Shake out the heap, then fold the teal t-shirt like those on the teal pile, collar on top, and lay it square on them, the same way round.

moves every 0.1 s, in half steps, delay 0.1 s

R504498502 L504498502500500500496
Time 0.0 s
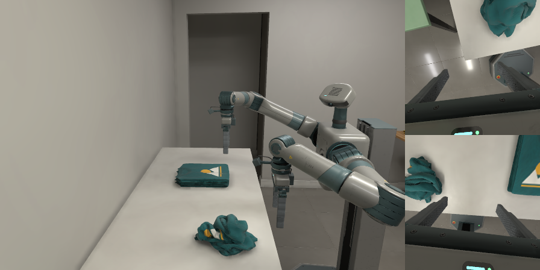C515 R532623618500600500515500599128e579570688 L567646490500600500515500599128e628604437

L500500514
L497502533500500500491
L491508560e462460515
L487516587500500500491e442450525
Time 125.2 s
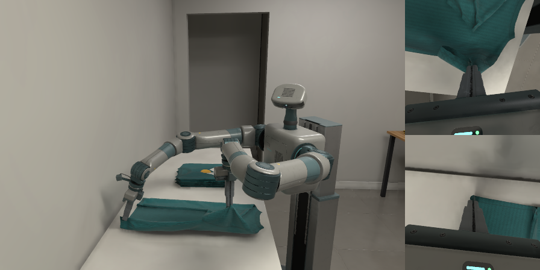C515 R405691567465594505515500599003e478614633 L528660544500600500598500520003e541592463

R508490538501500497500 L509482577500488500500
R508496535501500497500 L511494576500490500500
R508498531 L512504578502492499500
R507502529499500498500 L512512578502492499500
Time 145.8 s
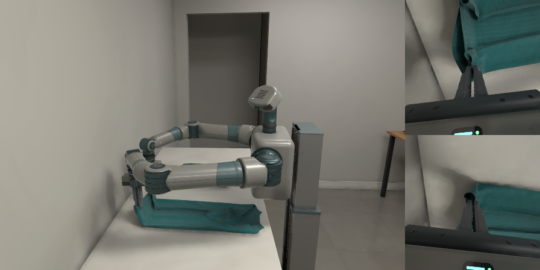C515 R429685625502600497599498485003e487613688 L421685580502600502599498484007e459612504

R555460493 L556460490501500502500
R545468492 L545470492501500502500
R528484496500500500500 L528486496
L513492499
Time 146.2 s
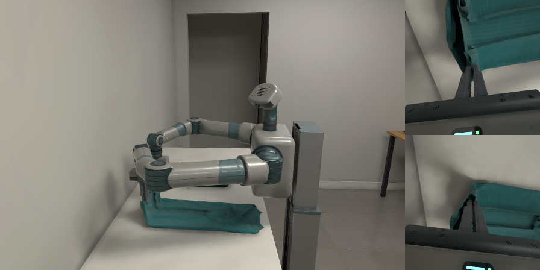C515 R438679624500600497599500485003e490608693 L429678579500600503599500484007e460607498

hold
hold
hold
hold
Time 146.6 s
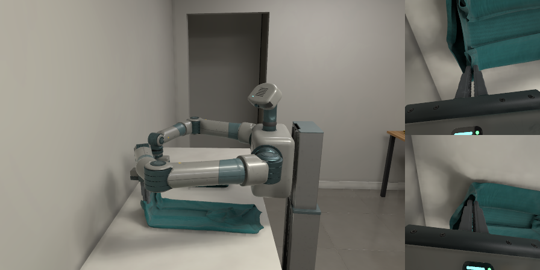C515 R438678624500600497599500485003e490608693 L430678579500600503599500484007e460607497

hold
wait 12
R515486497 L515486497
R528472496 L528472496
R548454493 L548454493
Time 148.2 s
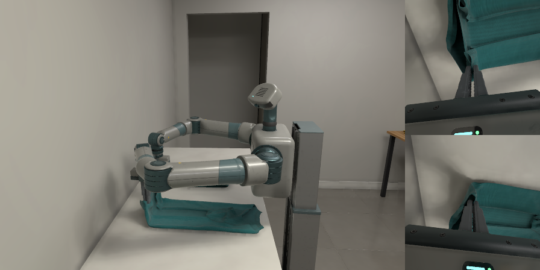C515 R439677624500600497599500485003e490608693 L431677579501600503599500484007e460607497

R564442492 L563440490
R573434491 L572434487
R574432490 L577432486
R576432489 L577432486
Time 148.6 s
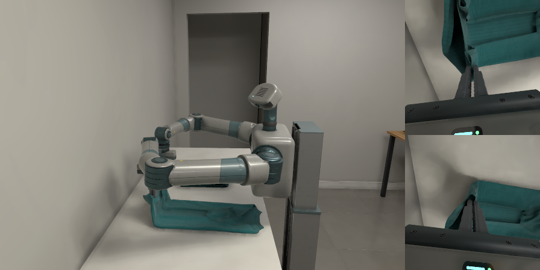C515 R449669622499600497599501485003e493603697 L440668577500600503599500485007e462603493

R576432489 L578434488e511456484
R577432491 L578434488
R579432490 L578432488
R579434490 L578434488
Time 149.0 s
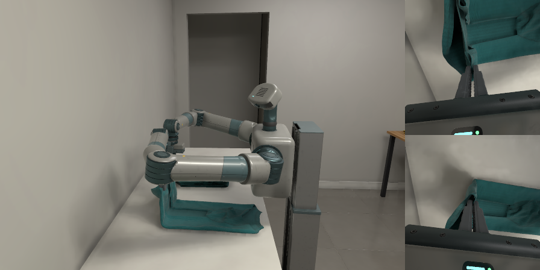C515 R461658621499600497599501485003e495597700 L453658575500600503599501485007e464596489

R578434488 L578434488
R578436488e514452503 L580436487
R579436490 L581436488
R581438488 L581438488
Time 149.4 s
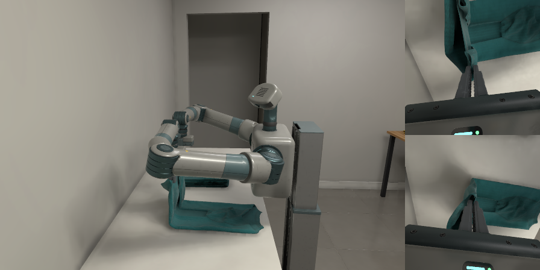C515 R473647619499600497599501485003e498590701 L465647573500600503599501484007e466589487

R581440488 L579440490
R567448490 L567448490
R552460492 L552460492
R533476495 L532476494
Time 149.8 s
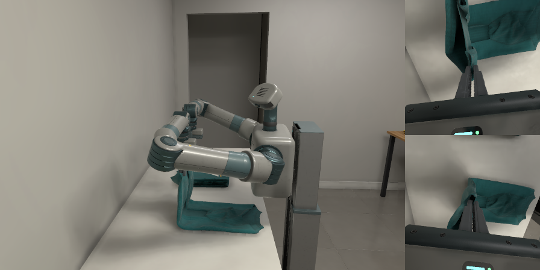C515 R485638617499600497599501485003e500582701 L477638571500600503599501484007e468582486

hold
hold
hold
hold
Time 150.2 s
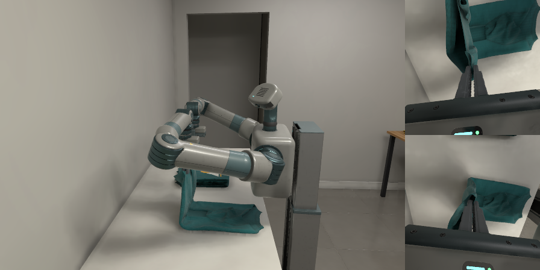C515 R488636617500600497599500485003e501580701 L479636571500600503599500484007e469580486

hold
hold
R502498499
R500498500 L501498502 B499500500
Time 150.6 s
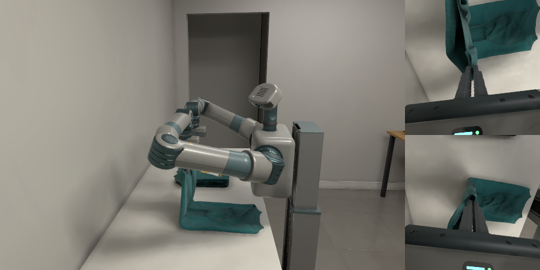C515 R488636617500600497599500485003e501580701 L480636571501600503599500484007e469580486

R497498499 L498498501 B498500500
R496498500 L497498502 B497500500
R494498502 L496498500 B496500500
R492498503 L491498501 B496500500
